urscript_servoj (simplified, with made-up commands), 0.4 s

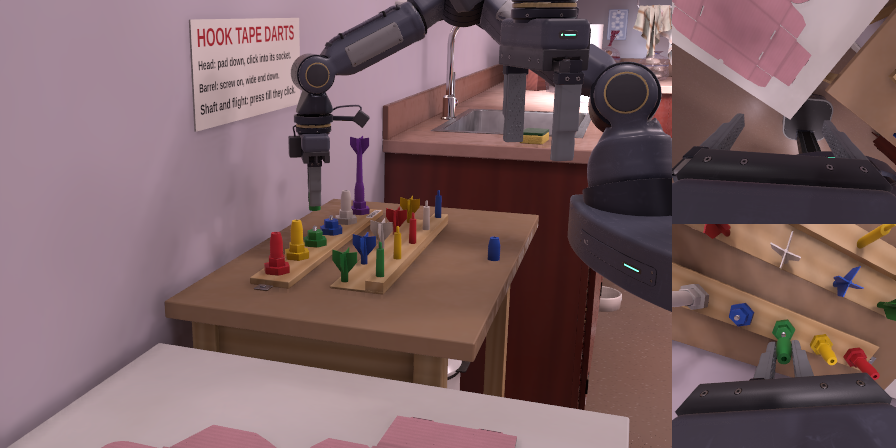R joints 25 48 19 70 -37 65 -172, 568 -359 941, 0 1 -100, 7 100 1, 21. L joints -14 12 -13 94 -18 76 5, 431 270 1139, 0 0 -100, 0 -100 0, 110. Torso joints 571. Camera 780 1034 1266, -17 -95 -26, -98 18 0
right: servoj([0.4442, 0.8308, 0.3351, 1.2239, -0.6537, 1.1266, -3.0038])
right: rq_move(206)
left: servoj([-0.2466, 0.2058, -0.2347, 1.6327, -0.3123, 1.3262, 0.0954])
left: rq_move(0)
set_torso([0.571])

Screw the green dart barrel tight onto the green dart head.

right: servoj([0.4504, 0.8580, 0.3282, 1.2282, -0.6652, 1.0958, -3.0062])
right: rq_move(255)
